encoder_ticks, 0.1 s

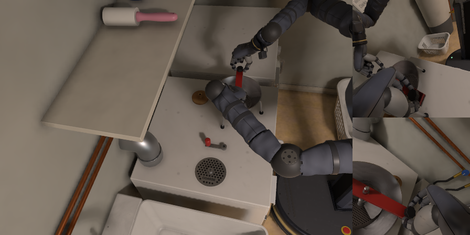R joints 59 68 -59 128 48 -84 67, 488 -290 1018, -1 -1 -100, 98 -21 0, 13, tips 18 28 124, 16 68 125, 6 45 63, -11 43 56, -22 42 51. L joints 80 6 -77 62 111 -87 -76, 515 -68 1018, 1 0 -100, 66 75 1, 15, tips 15 -26 124, 15 -67 125, 7 -45 63, -10 -42 56, -22 -42 51. Torso joints 738. Base. Camera 591 599 1915, 15 -57 -81, -99 -7 -13
2718,2825,1371,3502,2592,1095,2815,13,18,28,124,16,68,125,6,45,63,-11,43,56,-22,42,51,2961,2114,1176,2752,3312,1055,1180,15,15,-26,124,15,-67,125,7,-45,63,-10,-42,56,-22,-42,51,738,0,0,2048

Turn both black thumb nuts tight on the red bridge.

2704,2898,1384,3458,2751,1313,2476,18,17,25,124,16,70,125,6,45,63,-11,43,56,-22,42,51,2949,2209,1166,2922,3235,1235,1492,19,15,-23,124,15,-70,125,7,-45,63,-10,-41,56,-22,-42,51,737,0,0,2048
